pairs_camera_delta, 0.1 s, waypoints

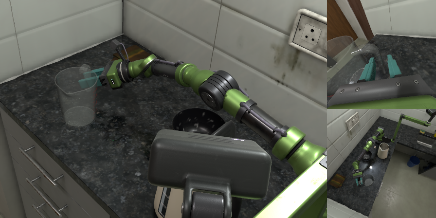R -243 -91 1265, -94 17 31, 17 -57 81, 35. Camera 830, 7 -77 -64

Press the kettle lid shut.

position x=+0 y=-1 z=-1 rotation rx=+0.3 ry=-0.1 rz=+0.1
